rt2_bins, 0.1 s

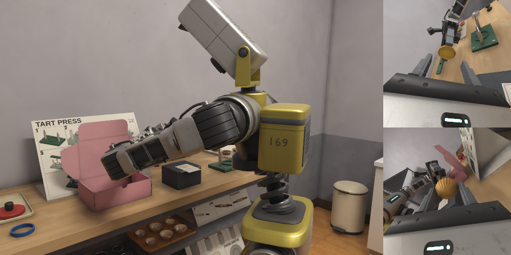R 415 -323 152, 27 96 0, 74 -21 -64, 55. L 416 -255 165, -1 -98 -22, -62 18 -76, 70. Base. Camera -198 823 434, 45 -88 -18, -89 -45 0

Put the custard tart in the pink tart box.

0 128 128 128 128 128 128 133 128 125 128 128 128 128 93 128 128 128
